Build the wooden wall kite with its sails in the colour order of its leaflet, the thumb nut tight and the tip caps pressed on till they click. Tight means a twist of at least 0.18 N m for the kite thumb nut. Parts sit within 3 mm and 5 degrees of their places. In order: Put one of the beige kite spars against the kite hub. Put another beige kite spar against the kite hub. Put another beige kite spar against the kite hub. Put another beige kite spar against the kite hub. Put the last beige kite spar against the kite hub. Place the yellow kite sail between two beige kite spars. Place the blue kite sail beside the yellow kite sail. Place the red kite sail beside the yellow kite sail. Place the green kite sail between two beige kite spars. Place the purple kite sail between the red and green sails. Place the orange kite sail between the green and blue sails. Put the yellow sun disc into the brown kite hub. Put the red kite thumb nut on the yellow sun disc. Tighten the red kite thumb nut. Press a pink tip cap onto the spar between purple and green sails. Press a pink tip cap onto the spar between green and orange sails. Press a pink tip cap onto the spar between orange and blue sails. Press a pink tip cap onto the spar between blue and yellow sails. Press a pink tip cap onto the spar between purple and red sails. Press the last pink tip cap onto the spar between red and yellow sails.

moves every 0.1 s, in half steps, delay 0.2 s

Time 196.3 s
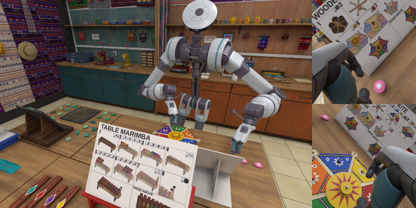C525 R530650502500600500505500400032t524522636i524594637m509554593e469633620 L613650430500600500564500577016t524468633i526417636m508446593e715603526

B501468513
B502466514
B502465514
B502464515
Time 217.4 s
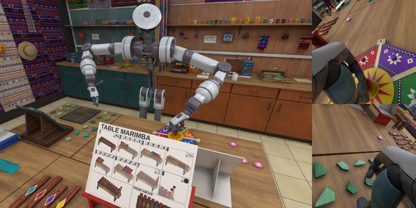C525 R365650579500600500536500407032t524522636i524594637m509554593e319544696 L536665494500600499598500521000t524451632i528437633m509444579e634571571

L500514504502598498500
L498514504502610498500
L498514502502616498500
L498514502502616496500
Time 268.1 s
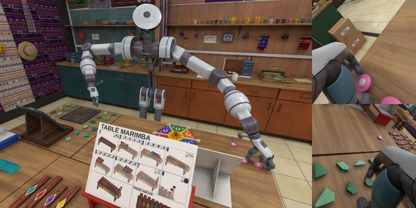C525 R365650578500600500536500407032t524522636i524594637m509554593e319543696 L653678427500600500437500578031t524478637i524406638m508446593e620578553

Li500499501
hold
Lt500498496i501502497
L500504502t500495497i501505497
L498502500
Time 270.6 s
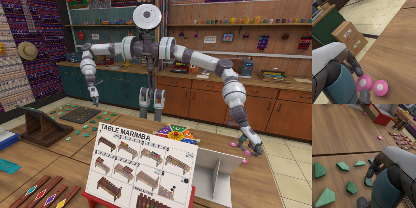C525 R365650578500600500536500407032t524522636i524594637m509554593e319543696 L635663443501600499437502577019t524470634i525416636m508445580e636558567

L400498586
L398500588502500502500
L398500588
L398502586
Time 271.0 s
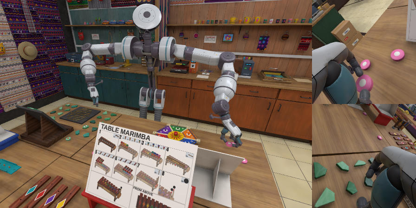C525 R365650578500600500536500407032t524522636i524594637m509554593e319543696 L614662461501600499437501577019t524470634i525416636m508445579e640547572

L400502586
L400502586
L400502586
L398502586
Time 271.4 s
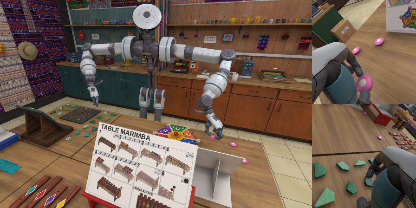C525 R365650578500600500536500407032t524522636i524594637m509554593e319543696 L593662480500600499437501577019t524470634i525416636m508445578e641544573

L398502586
L398504588
L398504588e488548488
L398502586
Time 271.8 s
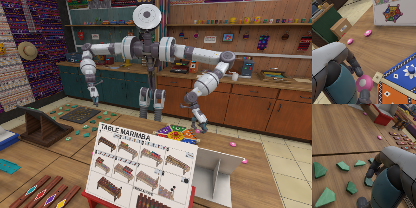C525 R365650578500600500536500407032t524522636i524594637m509554593e319543696 L572662498500600499437501577019t524470634i525416636m508445578e640550573

L398500584
L398506588
L398508586
L398510586
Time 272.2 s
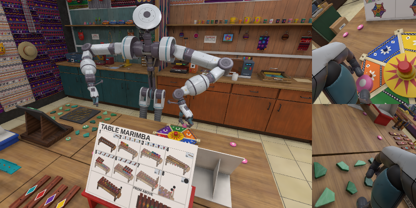C525 R365650578500600500536500407032t524522636i524594637m509554593e319544696 L551662516500600500437500577019t524470634i525416636m508445578e636565570

L404516584
L414524574e444606494
L442534550e456578496
L470536524
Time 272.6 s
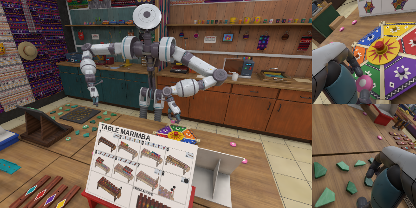C525 R365650578500600500536500407032t524522636i524594637m509554593e319544696 L532665533500600500437500578019t524470634i525416636m508445578e626587569

L490526510
hold
hold
hold
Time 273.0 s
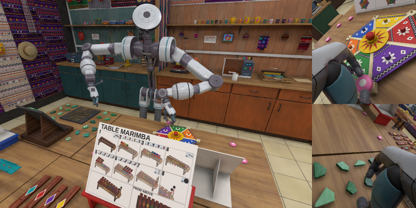C525 R365650578500600500536500407032t524522636i524594637m509554593e319543696 L528670536500600500437500578019t524470634i525416636m508445578e622593569

L496502500
L492504500
L494506502
hold
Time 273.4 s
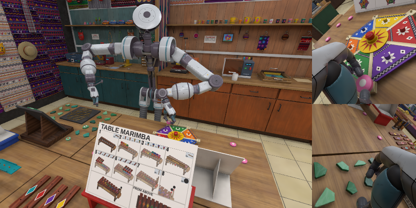C525 R365650578500600500536500407032t524522636i524594637m509554593e319543696 L527670537500600500437500578019t524470634i525416636m508445578e622594569

L500506500
L500508500
L500506500
hold
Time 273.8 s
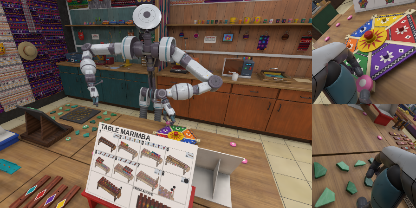C525 R365650578500600500536500407032t524522636i524594637m509554593e319543696 L527671537500600500437500578019t524470634i525416636m508445578e621595569

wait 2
L502504498
hold
L502504498
hold
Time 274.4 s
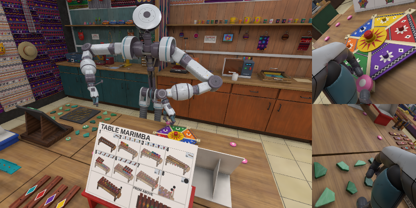C525 R365650578500600500536500407032t524522636i524594637m509554593e319543696 L527671537500600500437500578019t524470634i525416636m508445578e622595569

hold
L502504496
L500502494
L502502496
L504500498
L504500500
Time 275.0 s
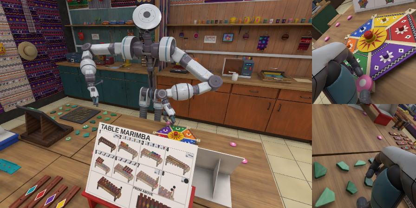C525 R365650578500600500536500407032t524522636i524594637m509554593e319543696 L527672536500600500437500578019t524470634i525416636m508445578e622595569

L504500502
L502500504
L500500506
L496502506
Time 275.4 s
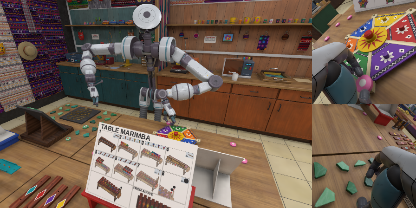C525 R365650578500600500536500407032t524522636i524594637m509554593e319543696 L528672536500600500437500578019t524470634i525416636m508445578e622594569

L494502504
L494500500
L496500496
L498502494
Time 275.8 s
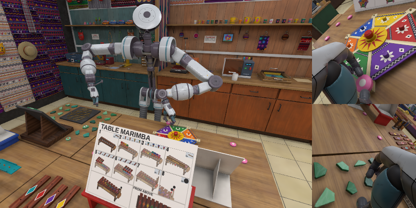C525 R365650578500600500536500407032t524522636i524594637m509554593e319543696 L527672537500600500437500578019t524470634i525416636m508445578e622595569

L500500494
L502500498
L504500500
hold
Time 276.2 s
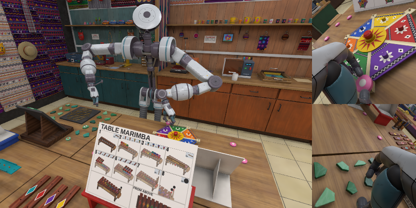C525 R365650578500600500536500407032t524522636i524594637m509554593e319543696 L527672536500600500437500578019t524470634i525416636m508445578e621595569

hold
hold
L500508500
L500514500
L502516500
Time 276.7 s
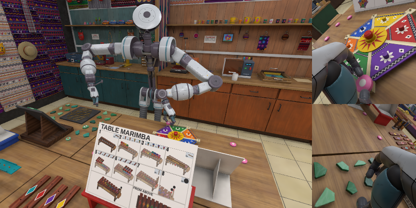C525 R365650578500600500536500407032t524522636i524594637m509554593e319543696 L527672536500600500437500578019t524470634i525416636m508445578e622595569

L502514500
L502516500
L502520500
L502520500
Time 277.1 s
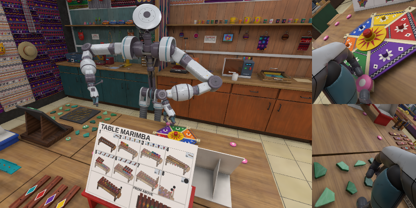C525 R365650578500600500536500407032t524522636i524594637m509554593e319543696 L527673536500600500437500578019t524470633i525415636m508445578e622596570

hold
hold
L502508500t501492498i502509497
L502498500t500500501i500501500
L502496500t500501500i500499500
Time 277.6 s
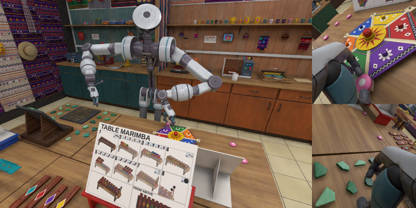C525 R365650579500600500536500407032t524522636i524594637m509554593e319544696 L527674536500600500437500578019t524470633i525415635m508445578e621596570

hold
L500498500t500501499i500499500
L502492498t500502500i500499500
L508472494t500505500i499495500m500500501e508476492
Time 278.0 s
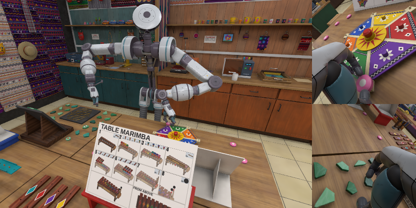C525 R365650578500600500536500407032t524522636i524594637m509554593e319543696 L527673536500600500437500578021t524471633i525414635m508445578e622596570

L522452486500498500500t498507505i498492503m500501507e520456490
L556452468500494500500t500505503m500502509e542424496
L590468452500492500500m500502509e558396506
L608480438500490500500m500500507e560382512
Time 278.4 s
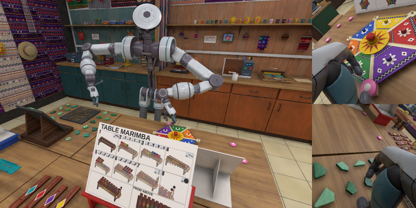C525 R365650578500600500536500407032t524522636i524594637m509554593e319543696 L531666534500600500436500577030t523477636i524407637m508446583e626587568

L612488436500490500500m500499505e552380514
L612494436500490500500
L612496436500490500500
L612498438500490500500m500500501
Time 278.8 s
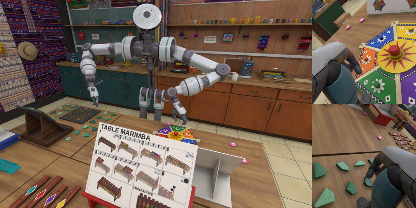C525 R365650578500600500536500407032t524522636i524594637m509554593e319544697 L553663522500600500431500572032t524478636i524406638m508446592e637563571

L612498438500490500500
L614500438500490500500
L614498436500490500500
L612498436498490500500
